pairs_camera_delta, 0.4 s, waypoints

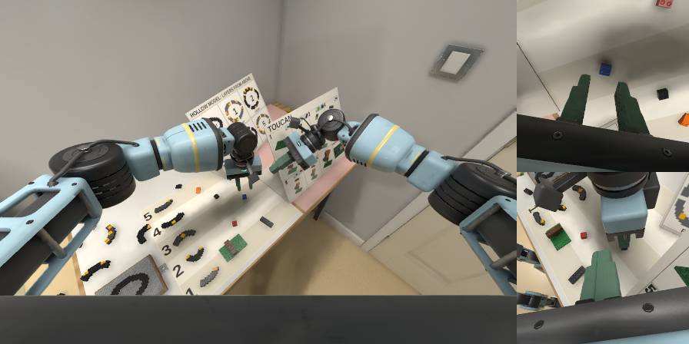R 50 -9 571, -76 58 30, -28 -71 64, 0. L -48 50 649, -1 68 74, -98 14 -14, 30. Base. Head 0 48. Camera 588, 0 -67 -74

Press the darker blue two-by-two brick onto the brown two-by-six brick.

R: position x=+0 y=+0 z=+0 rotation rx=-0.2 ry=-0.4 rz=-0.4 | L: position x=-2 y=+7 z=+7 rotation rx=+0.3 ry=+0.1 rz=+0.0 | base forward=+0 left=+0 turn_left=+0.0 | head pan=+0.7 tilt=+0.1
